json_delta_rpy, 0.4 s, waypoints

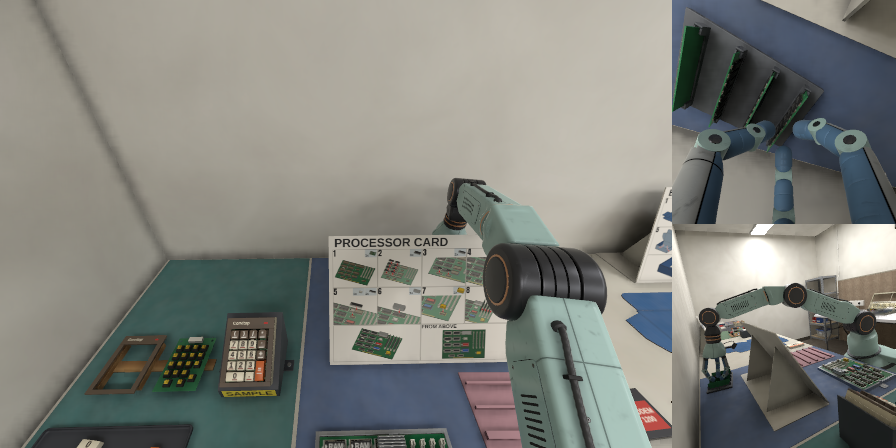R 653 -147 58, 10 -1 -99, 20 98 1, 22, tips 0 -19 146, 16 9 147, -17 9 147. Base. Camera 70 207 600, 83 -3 -56, -4 -100 0

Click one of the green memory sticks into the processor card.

{"arm": {"position": {"x": -0.2, "y": 0.0, "z": -20.1}, "rotation": {"roll": 0.0, "pitch": 0.0, "yaw": 0.4}, "thumb": {"thumb_x": 0.0, "thumb_y": -0.1, "thumb_z": 0.0}, "index": {"index_x": -0.3, "index_y": 0.2, "index_z": -0.2}, "middle": {"middle_x": -0.1, "middle_y": 0.0, "middle_z": 0.0}}, "base": {"forward": -0.6, "left": -0.2, "turn_left": 0.0}}
